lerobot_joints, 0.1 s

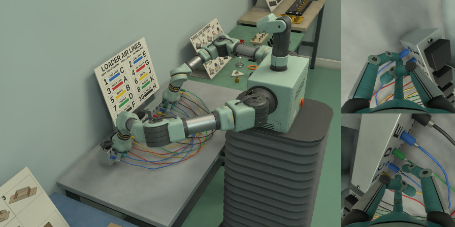R joints 90 22 -110 86 -131 73 53, 623 -101 53, 36 0 -93, -93 0 -36, 27, tips 0 28 103, 15 9 147, -15 9 147. L joints 89 49 -109 85 -121 63 26, 620 347 52, 36 0 -93, 93 0 36, 14, tips 0 -28 101, 8 -1 142, -8 -1 142. Torso joints 397. Base. Camera -312 1406 1160, 43 -72 -54, -87 -49 -5
{"right_j1.pos": 89.9, "right_j2.pos": 21.5, "right_j3.pos": -110.1, "right_j4.pos": 85.7, "right_j5.pos": -130.6, "right_j6.pos": 72.6, "right_j7.pos": 52.6, "right_grip.pos": 19, "right_thumb_x.pos": 0.0, "right_thumb_y.pos": 28.4, "right_thumb_z.pos": 102.6, "right_index_x.pos": 15.4, "right_index_y.pos": 9.1, "right_index_z.pos": 146.7, "right_middle_x.pos": -15.5, "right_middle_y.pos": 8.8, "right_middle_z.pos": 146.6, "left_j1.pos": 89.4, "left_j2.pos": 49.1, "left_j3.pos": -109.3, "left_j4.pos": 85.0, "left_j5.pos": -121.1, "left_j6.pos": 63.4, "left_j7.pos": 25.6, "left_grip.pos": 10, "left_thumb_x.pos": 0.0, "left_thumb_y.pos": -28.3, "left_thumb_z.pos": 100.5, "left_index_x.pos": 8.0, "left_index_y.pos": -0.9, "left_index_z.pos": 142.2, "left_middle_x.pos": -8.3, "left_middle_y.pos": -1.2, "left_middle_z.pos": 141.8, "t1.pos": 396.9, "forward.pos": 0.0, "left.pos": 0.0, "turn_left.pos": 0.0}

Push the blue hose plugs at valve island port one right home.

{"right_j1.pos": 89.9, "right_j2.pos": 21.5, "right_j3.pos": -110.1, "right_j4.pos": 85.6, "right_j5.pos": -130.6, "right_j6.pos": 72.5, "right_j7.pos": 52.5, "right_grip.pos": 4, "right_thumb_x.pos": 0.0, "right_thumb_y.pos": 28.3, "right_thumb_z.pos": 102.6, "right_index_x.pos": -2.6, "right_index_y.pos": -0.9, "right_index_z.pos": 136.7, "right_middle_x.pos": 1.5, "right_middle_y.pos": -0.7, "right_middle_z.pos": 136.2, "left_j1.pos": 89.4, "left_j2.pos": 48.9, "left_j3.pos": -109.2, "left_j4.pos": 84.7, "left_j5.pos": -121.1, "left_j6.pos": 63.1, "left_j7.pos": 25.6, "left_grip.pos": 11, "left_thumb_x.pos": 0.0, "left_thumb_y.pos": -28.2, "left_thumb_z.pos": 100.6, "left_index_x.pos": -9.8, "left_index_y.pos": 4.3, "left_index_z.pos": 130.8, "left_middle_x.pos": 8.8, "left_middle_y.pos": 4.8, "left_middle_z.pos": 130.9, "t1.pos": 396.9, "forward.pos": 0.2, "left.pos": 0.0, "turn_left.pos": 0.0}
